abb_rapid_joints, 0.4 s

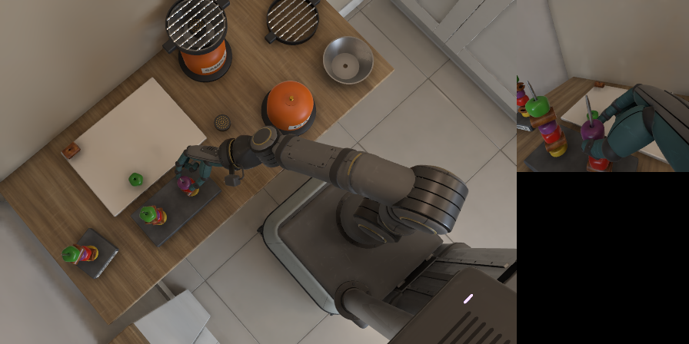R joints -15 -6 7 136 100 28 -54, 388 268 129, -11 76 -64, 99 15 0, 16, tips 13 18 105, 13 55 105, 5 37 56. Torso joints 529. Base. Camera 182 243 1084, 12 -11 -99, -66 -75 0
MoveAbsJ [-15.0,-6.1,7.0,136.0,99.6,27.9,-54.4], vmax, fine, tool0;
g_MoveTo 15.7;
Set_thumb [13.3,17.6,104.6];
Set_index [12.9,54.6,105.5];
Set_middle [5.4,37.3,56.0];
Set_torso [529.0];
Set_base [0.0,0.0,0.0];

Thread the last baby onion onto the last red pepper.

MoveAbsJ [-15.0,-1.2,7.2,138.1,112.0,29.1,-68.9], vmax, fine, tool0;
g_MoveTo 0.5;
Set_thumb [14.1,23.5,103.6];
Set_index [13.6,48.9,104.2];
Set_middle [5.4,37.4,55.8];
Set_base [-0.1,0.1,0.0];
